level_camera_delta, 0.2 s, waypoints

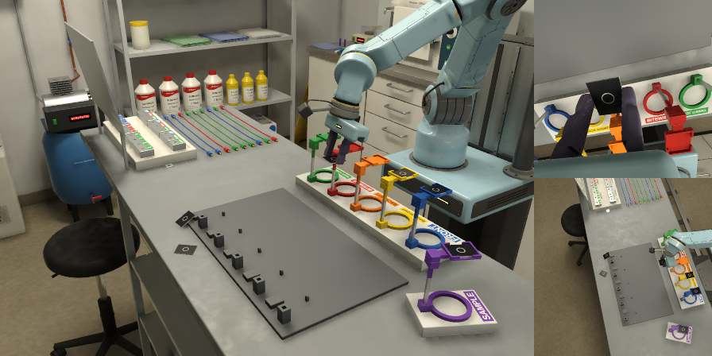R 140 420 990, -25 96 -8, -50 -6 87, 33. Base. Camera 612, 0 44 90, 100 1 0

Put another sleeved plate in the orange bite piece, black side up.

R558501530501500503468
